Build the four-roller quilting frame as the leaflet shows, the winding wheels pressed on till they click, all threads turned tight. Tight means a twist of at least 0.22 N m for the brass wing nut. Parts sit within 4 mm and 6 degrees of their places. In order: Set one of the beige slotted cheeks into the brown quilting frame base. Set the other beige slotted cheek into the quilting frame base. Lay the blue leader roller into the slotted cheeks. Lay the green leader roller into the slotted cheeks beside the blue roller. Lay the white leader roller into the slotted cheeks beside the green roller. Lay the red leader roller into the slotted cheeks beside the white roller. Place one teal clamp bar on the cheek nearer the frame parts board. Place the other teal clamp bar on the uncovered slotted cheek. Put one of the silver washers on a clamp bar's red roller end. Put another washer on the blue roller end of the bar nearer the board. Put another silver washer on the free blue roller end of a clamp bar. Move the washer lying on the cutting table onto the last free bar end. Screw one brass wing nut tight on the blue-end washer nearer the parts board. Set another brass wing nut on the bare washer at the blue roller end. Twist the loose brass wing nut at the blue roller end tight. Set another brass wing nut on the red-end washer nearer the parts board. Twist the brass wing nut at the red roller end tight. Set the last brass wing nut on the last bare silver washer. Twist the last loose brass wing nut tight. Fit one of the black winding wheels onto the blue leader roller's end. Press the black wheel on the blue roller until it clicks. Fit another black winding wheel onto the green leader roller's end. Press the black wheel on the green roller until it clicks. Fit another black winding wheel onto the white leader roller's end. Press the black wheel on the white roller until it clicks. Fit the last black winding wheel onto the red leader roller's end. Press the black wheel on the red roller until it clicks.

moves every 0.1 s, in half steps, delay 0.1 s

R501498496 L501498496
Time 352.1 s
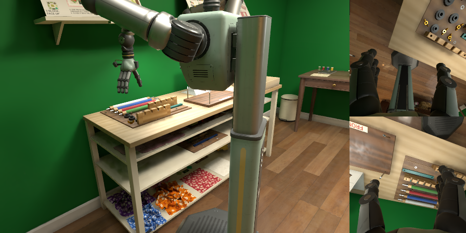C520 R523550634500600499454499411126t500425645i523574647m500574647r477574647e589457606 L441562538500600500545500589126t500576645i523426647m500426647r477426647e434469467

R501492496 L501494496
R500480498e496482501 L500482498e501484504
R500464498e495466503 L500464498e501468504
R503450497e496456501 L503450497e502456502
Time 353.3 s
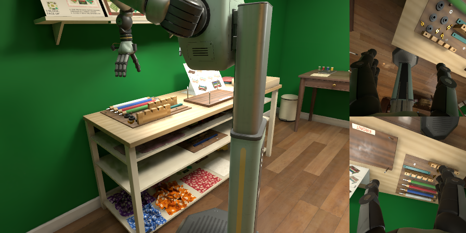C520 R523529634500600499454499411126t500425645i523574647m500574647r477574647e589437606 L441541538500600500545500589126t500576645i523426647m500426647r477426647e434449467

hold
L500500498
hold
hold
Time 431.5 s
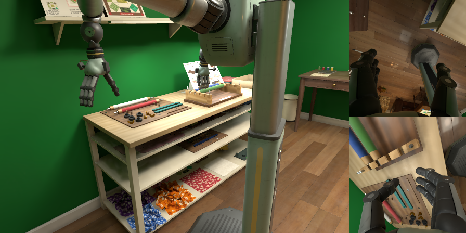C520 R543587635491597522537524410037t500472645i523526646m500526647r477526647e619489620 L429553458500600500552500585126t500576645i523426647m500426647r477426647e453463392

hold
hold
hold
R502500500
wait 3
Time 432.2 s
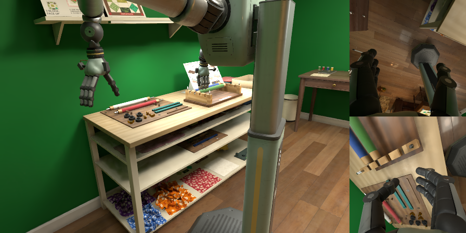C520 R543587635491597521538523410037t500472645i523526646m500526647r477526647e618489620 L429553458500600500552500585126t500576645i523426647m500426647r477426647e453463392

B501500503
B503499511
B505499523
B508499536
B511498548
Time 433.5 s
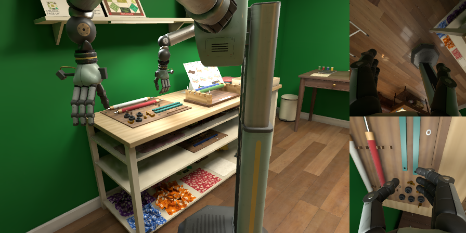C520 R468587618483597515572523434037t500472645i523526646m500526647r477526647e543489636 L439553410500600500512500599126t500576645i523426647m500426647r477426647e488463359

R504498499500500500500 B516498564
B513498554
R502498500 B510498546
B508498535
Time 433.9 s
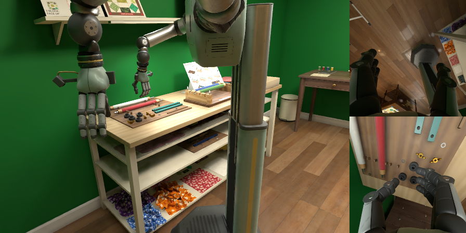C520 R438587600480597512583523449037t500472645i523526646m500526647r477526647e509489632 L449553390500600500492500600126t500576645i523426647m500426647r477426647e507463350

B505499522
B502500510
hold
hold
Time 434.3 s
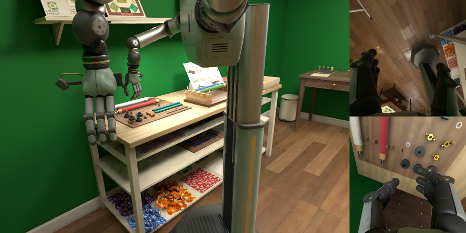C520 R428587592480597511586523455037t500472645i523526646m500526647r477526647e496489629 L454553383500600500485500599126t500576645i523426647m500426647r477426647e516463348

hold
hold
hold
hold
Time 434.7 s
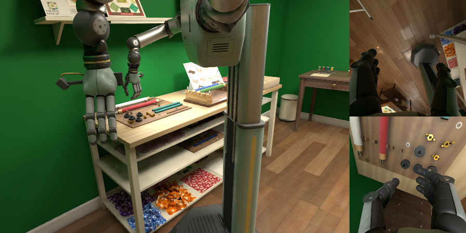C520 R428587592479597510586523455037t500472645i523526646m500526647r477526647e496489629 L455553383500600500485500599126t500576645i523426647m500426647r477426647e515463348

hold
R506500520500502500500
R509504543500504500500
R512508574498508500500
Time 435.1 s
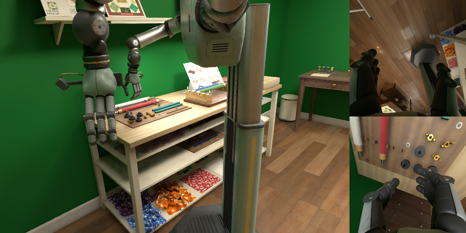C520 R428587594480597511586523455037t500472645i523526646m500526647r477526647e497489629 L454553383500600500485500599126t500576645i523426647m500426647r477426647e515463348

R515512600498510498500
R519514619498512498500
R520514623498512500500
R518512625500512500500
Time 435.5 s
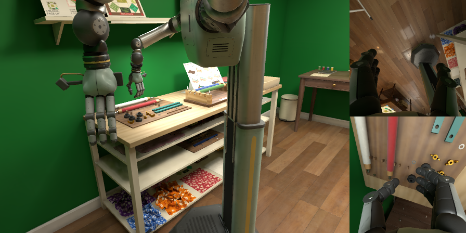C520 R431590614482598511583521448037t500472645i523526646m500526647r477526647e506485631 L454553383500600500485500599126t500576645i523426647m500426647r477426647e515463348

R519514627500512498500
R518514623498512498500
R520512625498512500500
R522512626500512500500
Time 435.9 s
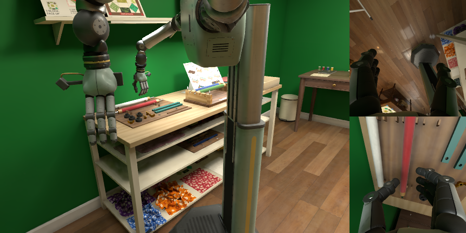C520 R435594641485598511578519441037t500472645i523526646m500526647r477526647e510483632 L454553383500600500485500599126t500576645i523426647m500426647r477426647e515463348

R522512626500512498500
R520510623500514498500
R517510618500512500500
R519510611500512498500
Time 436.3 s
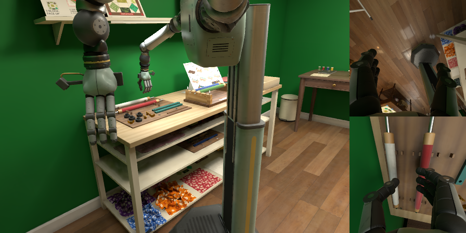C520 R439597668487599511573517433037t500472645i523526646m500526647r477526647e506486631 L454553383500600500485500599126t500576645i523426647m500426647r477426647e515463348

R516510594500510498500
R515508579500508500500e431548477
R513506560500508498500e427546468
R506500540e441538471
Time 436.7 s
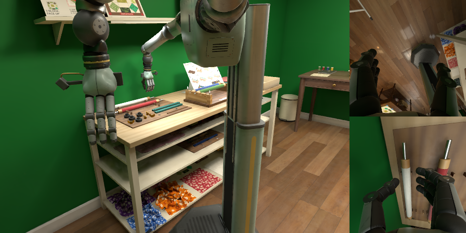C520 R442600689489599510568515428037t500472645i523526646m500526647r477526647e493496628 L454553383500600500485500599126t500576645i523426647m500426647r477426647e515463348

R503502515e473522484
R506504501e491512494
R504502499e497506497
Re498502498
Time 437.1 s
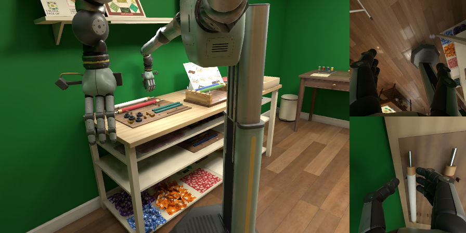C520 R442601694490599511566515427037t500472645i523526646m500526647r477526647e486501624 L454553383500600500485500599126t500576645i523426647m500426647r477426647e515463348

hold
hold
hold
R503496497
R503496495
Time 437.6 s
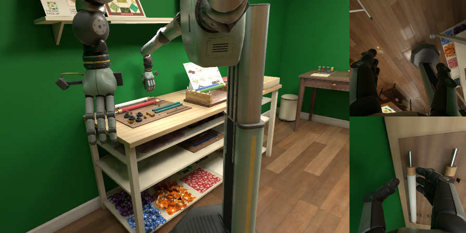C520 R442601695490599512566515427037t500472645i523526646m500526647r477526647e486501624 L454553383500600500485500599126t500576645i523426647m500426647r477426647e515463348

hold
hold
hold
R490500488
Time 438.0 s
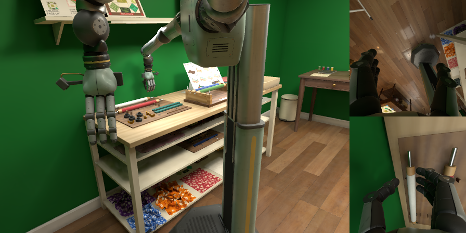C520 R442601694490599512566515427037t500472645i523526646m500526647r477526647e486500624 L454553383500600500485500599126t500576645i523426647m500426647r477426647e515463348

R477504474
R456508456500500502500
R443512444
R433516434
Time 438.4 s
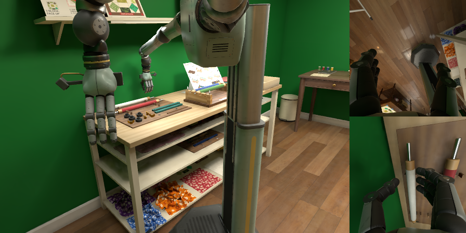C520 R437602689489599512566516427037t500472645i523526646m500526647r477526647e486500624 L454553383500600500485500599126t500576645i523426647m500426647r477426647e515463348

R425518430
R425518430
R431520434
R445528445
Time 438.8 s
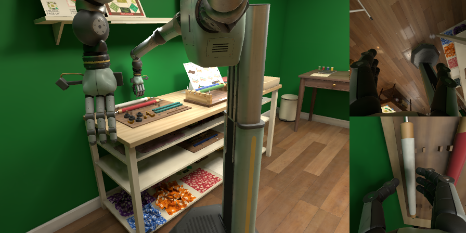C520 R421606675489599512566516427037t500472645i523526646m500526647r477526647e479502620 L454553383500600500485500599126t500576645i523426647m500426647r477426647e515463348

R458534458
R479536475
R494536489
R501526496
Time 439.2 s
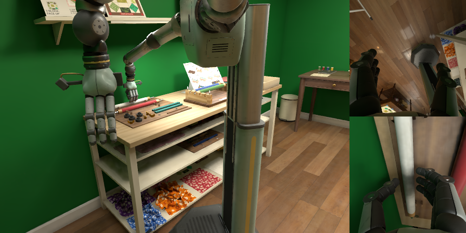C520 R411614666489599512566516427037t500472645i523526646m500526647r477526647e470508612 L454553383500600500485500599126t500576645i523426647m500426647r477426647e515463348

R502514498
hold
hold
R503498497
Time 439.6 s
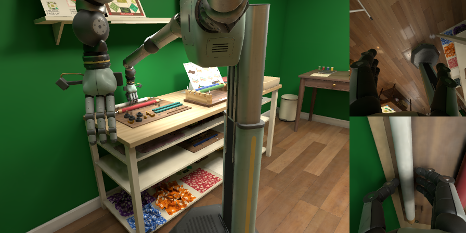C520 R410618666489599512566516427037t500472645i523526646m500526647r477526647e467514607 L454553383500600500485500599126t500576645i523426647m500426647r477426647e515463348

hold
Rt500501500i500499500m500498500r500498500
Rt500505500i500496500m500495500r500495500
hold
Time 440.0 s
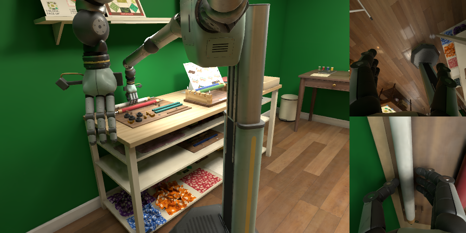C520 R410618666489599512566516427036t500472645i523526646m500526647r477526646e467514607 L454553383500600500485500599126t500576645i523426647m500426647r477426647e515463348

Ri500496500m500495500r500495500
Rt500499500i500496500m500495500r500495500
R505496497i500496501
Rt500501500i500500501m500499500r500500499
